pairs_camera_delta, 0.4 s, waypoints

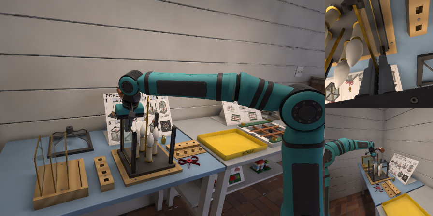R -154 91 833, -18 83 52, -89 8 -44, 3. Base. Camera 555, 7 -95 -31

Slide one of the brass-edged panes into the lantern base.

position x=+0 y=+1 z=+0 rotation rx=-0.2 ry=-0.5 rz=-0.1 grip=+19 | base forward=+0 left=+0 turn_left=+0.0
